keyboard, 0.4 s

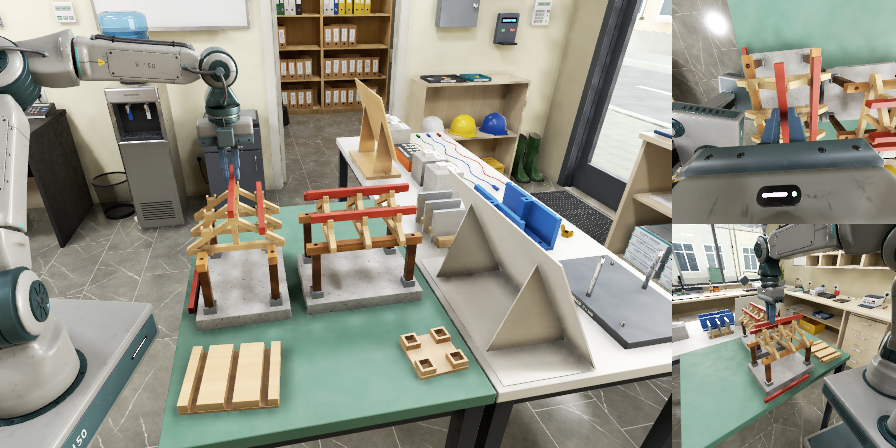R -230 357 863, 0 100 1, 98 0 19, 11. Base. Camera 637, 0 49 87, 100 0 0

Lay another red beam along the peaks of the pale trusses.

> d1 f5 w1 x11
